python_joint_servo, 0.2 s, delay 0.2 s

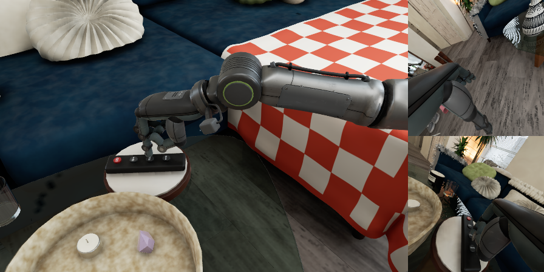R joints 17 32 81 27 -42 12, 737 -493 71, 34 4 -94, 93 -15 33, 0, tips 26 52 96, 21 57 148, 7 52 88, -12 48 79, -26 46 71. L joints 12 50 120 42 -86 26, 567 451 218, 0 0 -100, -100 0 0, 114, tips 18 13 147, 25 -124 148, 5 -125 149, -15 -125 145, -33 -123 122. Torso joints 432. Camera 529 -50 486, 16 -76 -63, -99 -17 -5
right.servo_j([0.294, 0.565, 1.418, 0.469, -0.740, 0.217])
right.gripper.move(0.000)
right.move_thumb(0.026, 0.052, 0.096)
right.move_index(0.021, 0.057, 0.148)
right.move_middle(0.007, 0.052, 0.088)
right.move_ring(-0.012, 0.048, 0.079)
right.move_little(-0.026, 0.046, 0.071)
left.servo_j([0.218, 0.875, 2.091, 0.741, -1.504, 0.450])
left.gripper.move(0.114)
left.move_thumb(0.018, 0.013, 0.147)
left.move_index(0.025, -0.124, 0.148)
left.move_middle(0.005, -0.125, 0.149)
left.move_ring(-0.015, -0.125, 0.145)
left.move_little(-0.033, -0.123, 0.122)
torso.move(0.432)

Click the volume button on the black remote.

right.servo_j([0.293, 0.598, 1.509, 0.453, -0.815, 0.283])
right.move_index(0.020, 0.057, 0.148)
